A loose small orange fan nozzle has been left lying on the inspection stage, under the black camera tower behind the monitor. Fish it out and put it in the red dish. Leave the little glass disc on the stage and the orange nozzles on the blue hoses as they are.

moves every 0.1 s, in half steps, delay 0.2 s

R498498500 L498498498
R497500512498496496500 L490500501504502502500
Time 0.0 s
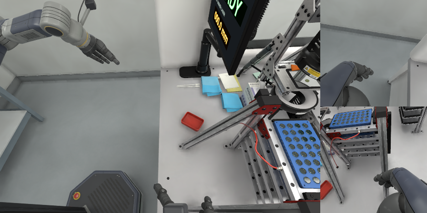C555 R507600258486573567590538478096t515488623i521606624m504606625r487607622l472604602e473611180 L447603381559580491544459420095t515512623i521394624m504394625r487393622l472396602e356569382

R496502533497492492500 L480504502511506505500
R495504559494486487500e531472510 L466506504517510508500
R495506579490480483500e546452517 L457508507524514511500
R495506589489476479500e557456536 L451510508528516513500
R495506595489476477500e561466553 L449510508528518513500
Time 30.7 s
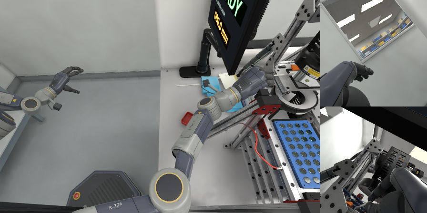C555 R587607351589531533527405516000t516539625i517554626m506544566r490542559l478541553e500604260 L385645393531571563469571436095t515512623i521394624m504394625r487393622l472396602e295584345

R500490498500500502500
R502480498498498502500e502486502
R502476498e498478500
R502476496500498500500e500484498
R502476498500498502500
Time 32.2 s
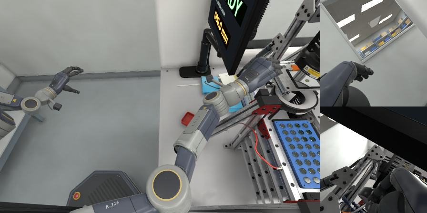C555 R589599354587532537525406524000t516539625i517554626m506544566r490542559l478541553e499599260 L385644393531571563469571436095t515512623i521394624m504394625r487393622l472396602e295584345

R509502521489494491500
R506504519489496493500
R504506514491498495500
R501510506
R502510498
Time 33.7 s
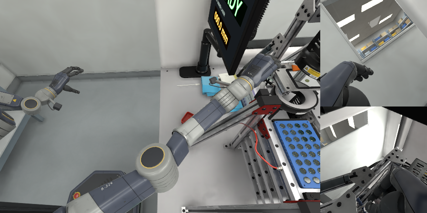C555 R593604362584537540520411541000t516539625i517554626m506544566r490542559l478541553e492603274 L385645393531571563469571436095t515512623i521394624m504394625r487393622l472396602e295584345

R496492500500498500500
R494504503
R496512500500498502500
R498514496
R498514496498500502500
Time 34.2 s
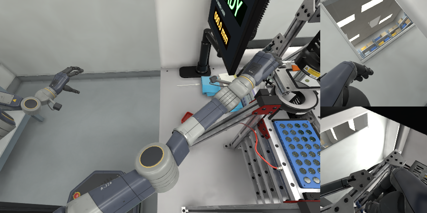C555 R593602363583537542519411541000t516539625i517554626m506544566r490542559l478541553e492602274 L385645393531571563469571436095t515512623i521394624m504394625r487393622l472396602e295584345

R498516496
R497512494498502500500
R499508492500504500500
R501504490500504500500
R503502488500504500500
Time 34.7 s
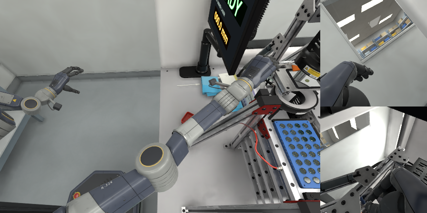C555 R593606363583538541520412542000t516539625i517554626m506544566r490542559l478541553e492604275 L385645393531571563469571436095t515512623i521394624m504394625r487393622l472396602e295584345

hold
hold
hold
R497496494500502500500
R497496490500504500500
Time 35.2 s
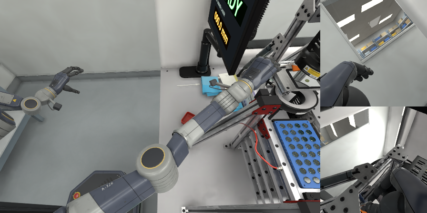C555 R594607362584538539521411541000t516539625i517554626m506544566r490542559l478541553e492604274 L385645393531571563469571436095t515512623i521394624m504394625r487393622l472396602e295584345

R493496489
R491494491500502502500
R491494491
R489494491500502500500
R491492491
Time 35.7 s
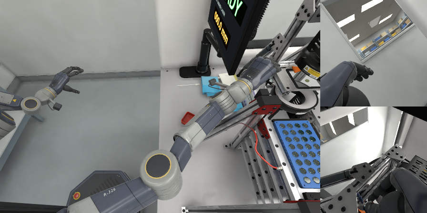C555 R593606360584539537523412541000t516539625i517554626m506544566r490542559l478541553e495603270 L385644393531571563469571436095t515512623i521394624m504394625r487393622l472396602e295584345

R491492491
R491494491
R491496491
hold
hold
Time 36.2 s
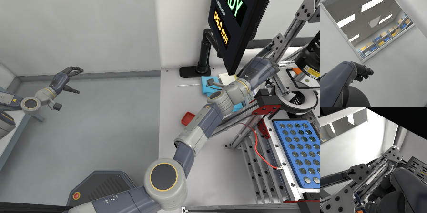C555 R591605358585539536523412540000t516539625i517554626m506544566r490542559l478541553e498601264 L385645393531571563469571436095t515512623i521394624m504394625r487393622l472396602e295584345

hold
hold
hold
R500488498498500496500
R502478500495500493500
R504476502493498491500t500507498i501492497
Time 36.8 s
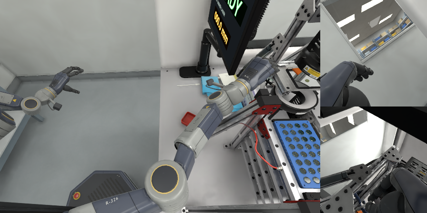C555 R590605358585539536523412541000t516539625i517554626m506544566r490542559l478541553e498601263 L385645393531571563469571436095t515512623i521394624m504394625r487393622l472396602e295584345

R504482503490498487500
R504490503486500486500
R506498503482500484500
R506500501480500486500
R506502499481502490500
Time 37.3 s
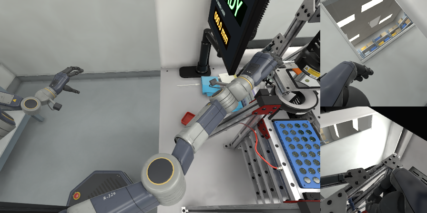C555 R592600360589532533513414550000t515538625i516553626m506544566r490542559l478541553e496600267 L385645393531571563469571436095t515512623i521394624m504394625r487393622l472396602e295584345

R508502499481502492500
R508502499483502494500
hold
R498500496498500498500
hold
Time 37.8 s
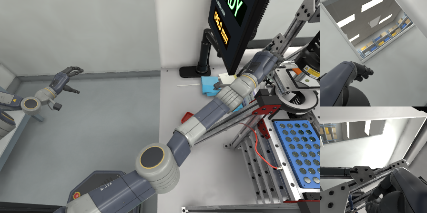C555 R595601360592530526507423564000t515538625i516553626m506544566r490542559l478541553e493601273 L385645393531571563469571436095t515512623i521394624m504394625r487393622l472396602e295584345

hold
hold
hold
R499500494502500504500
R499502492505502505500
R499504492502504504500
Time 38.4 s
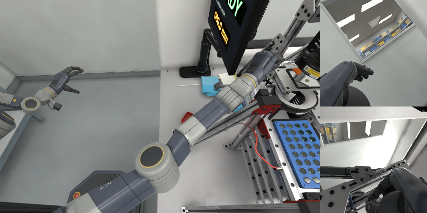C555 R595601360592530526506424564000t515538625i516553626m506544566r490542559l478541553e492601274 L385645393531571563469571436095t515512623i521394624m504394625r487393622l472396602e295584345

R499502490502506502500
R497504490502506500500
R497502490
R495500491500504498500
R495498489500506498500
